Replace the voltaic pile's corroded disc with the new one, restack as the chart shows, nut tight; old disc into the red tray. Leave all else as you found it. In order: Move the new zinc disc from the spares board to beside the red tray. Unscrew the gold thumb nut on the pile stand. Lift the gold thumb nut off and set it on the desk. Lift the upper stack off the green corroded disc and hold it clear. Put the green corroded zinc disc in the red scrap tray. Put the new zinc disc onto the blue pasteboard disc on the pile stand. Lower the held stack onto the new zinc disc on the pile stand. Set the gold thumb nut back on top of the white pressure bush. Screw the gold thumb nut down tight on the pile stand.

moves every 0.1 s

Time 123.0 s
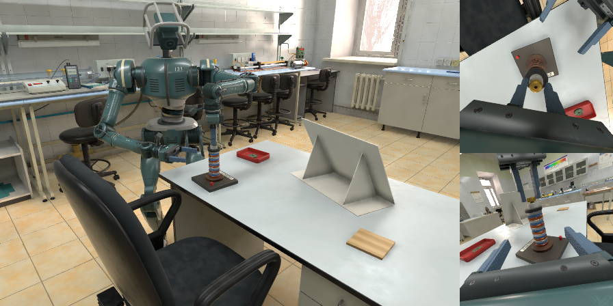C520 R457625582595500470470500405110e343616639 L483608574500600500483500598033e523554637

L500500500500445500500e500499500
L500500500500445500500
L500500500499446500500
L500501500499446500500
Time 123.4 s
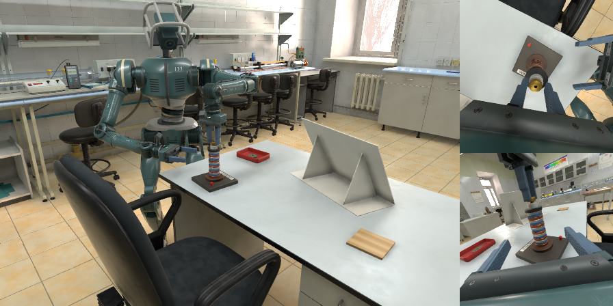C520 R457625582595500470470500405110e343616639 L483608574500600500415500553033e523555637

L500500500500445500500e500499500
L500500500500445500500
L500500500499446500500
L500500500499446500500e500498499
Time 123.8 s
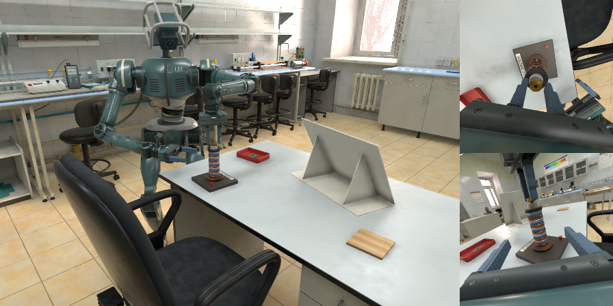C520 R457625582595500470470500405110e343616639 L483608574500600500404500473033e523555637

L500500500500445500500
L499500500500445500500
L500500500499446500500
L500500500499446500500e501498500
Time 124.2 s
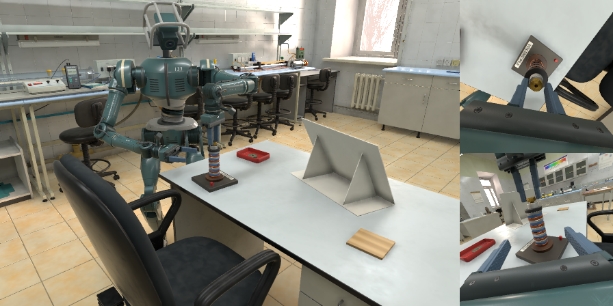C520 R457625582595500470470500405110e342616639 L483608574500600500456500410033e523555637

L500500500500445500500
L500499500500445500500
L500500500499446499500
L500500500499450499467
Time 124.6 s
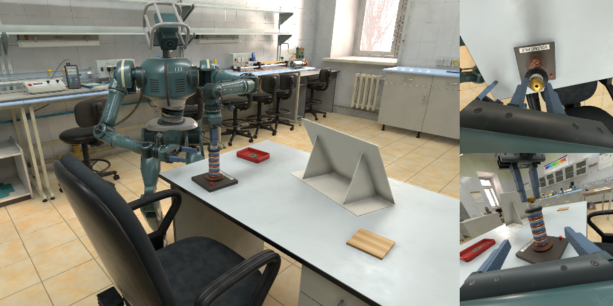C520 R457625582595500470470500405110e342617639 L483608574501600500537500407033e522555637

L500500500500469500500
L500500500500494500500
L500501501500522500500e502497502
L500501501500543500500
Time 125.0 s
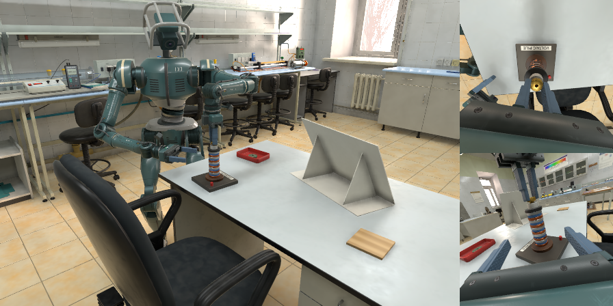C520 R457625582595500470470500405110e342616639 L483608574500600500531500405022e522555637

L500501501501552500500
L500501501501554500500
L500501500501553500500e500498500
L500501500501552500500
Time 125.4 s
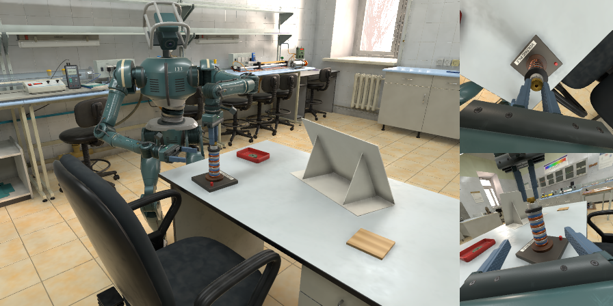C520 R457625582595500470470500405110e343616639 L483608574500600499453500412022e523555637

L500501500501553500500
L500501500501553500500
L500501500501553500500e500498500
L500501499501552500500
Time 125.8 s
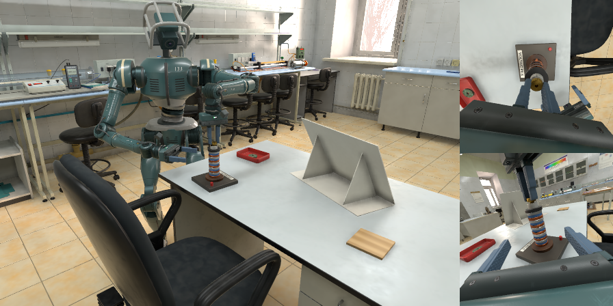C520 R457625582595500470470500405110e343616639 L483608574500600499404500473022e523555638

L499501499501552499500
L499501499501553499500
L499501499501553500500e499498499
L499501499501552500500
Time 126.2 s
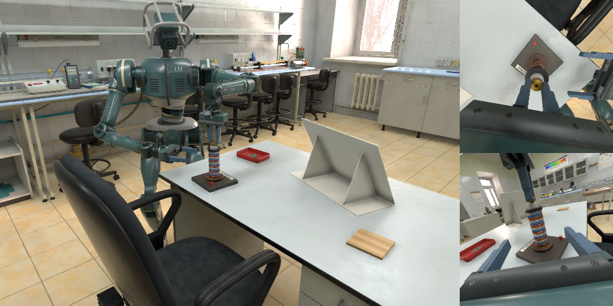C520 R457625582595500470470500405110e343616639 L483608574500600500414500551022e523554638

L498501499501553500500
L498501499501553500500
L498501499501553501500e500498500
L498501500501553501500
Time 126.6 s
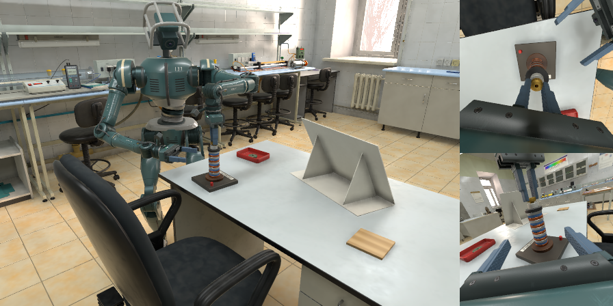C520 R457625582595500470470500405110e343616639 L483608574501600500477500597022e523554637

L497501500501553501500
L497501500501552501500
L497501501501553500500e500499500
L497501501501553500500
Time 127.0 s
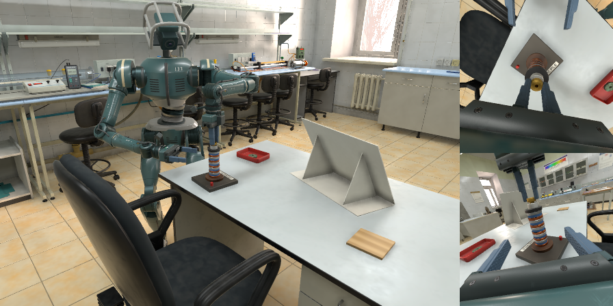C520 R457625582595500470470500405110e343616639 L483608573501600499554501584022e523554638

L497501501502553500500
L498501501502549500500
L498501501501531500500
hold
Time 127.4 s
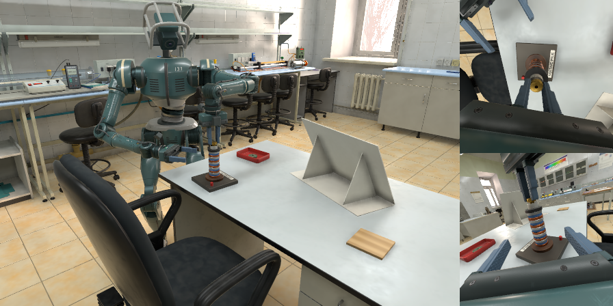C520 R457625582595500470470500405110e342616639 L483608574501600500590499543024e523555637

L499500500500504501500
hold
hold
L499500500500501500512
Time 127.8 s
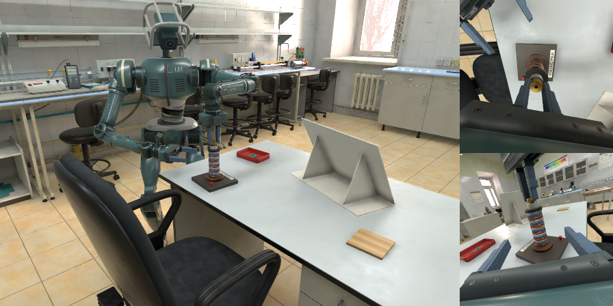C520 R457625582595500470470500405110e343616639 L483608574500600500591500542023e523555638

hold
hold
hold
L501499500
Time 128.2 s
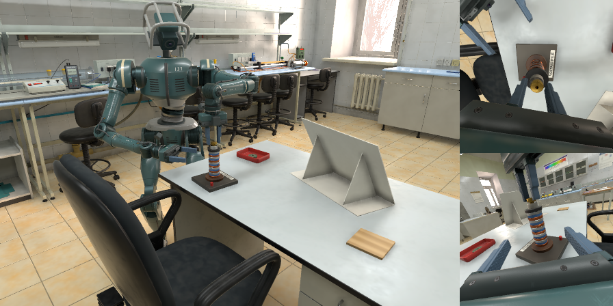C520 R457625582595500470470500405110e342616639 L482608574500600500591500541035e523555637

L500492500e501494500
L500483500500500500540e499489499
L500470500500500500540e498486498
L500461500500500500540e497482498
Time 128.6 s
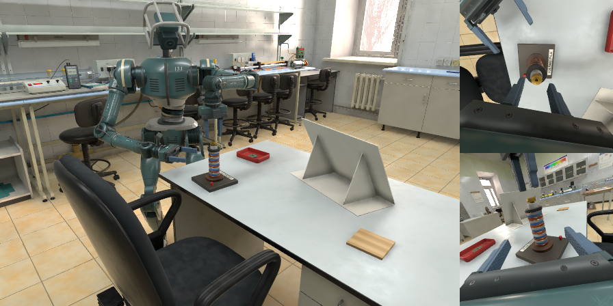C520 R457625582595500470470500405110e343616639 L482598574500600500591500541050e523551637

L500458500500500500540
L500463500500500500535
L500474499
L500485500
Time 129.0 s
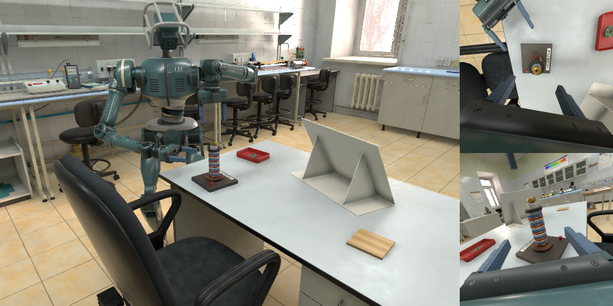C520 R457625582595500470470500405110e343616639 L482584574500600500591500541086e521544637

L500494500
hold
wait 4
L500500499
hold
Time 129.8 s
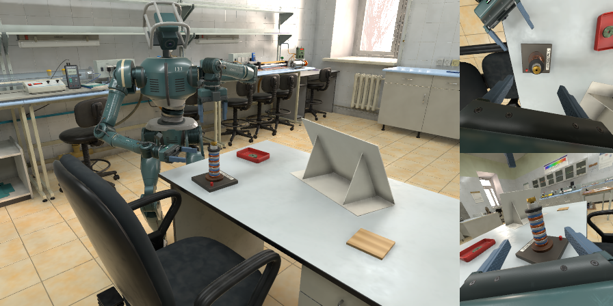C520 R457625582595500470470500405110e343616639 L482583574500600500591500541090e521543637

hold
hold
hold
hold
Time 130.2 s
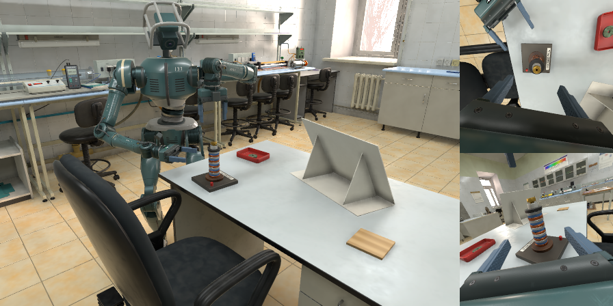C520 R457625582595500470470500405110e343616639 L482583573500600500591500541090e521543637

hold
hold
hold
hold
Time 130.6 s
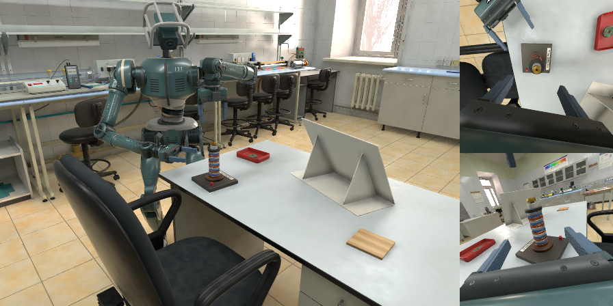C520 R457625582595500470470500405110e343616639 L482583573500600500591500541090e521543637

done
